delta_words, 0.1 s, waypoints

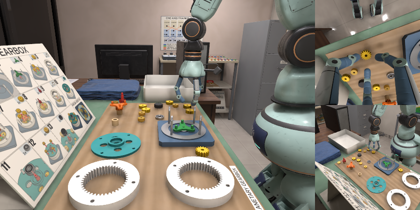R 127 225 752, 0 100 -1, -74 0 -67, 42, tips 0 -29 147, 25 15 146, -25 14 147. Base. Camera 288, 0 31 95, 100 -1 0

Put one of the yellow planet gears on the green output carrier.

R right 1 down 14 away 3 tipaway 1 close 1t500500500i500500500m500500500 B500500500
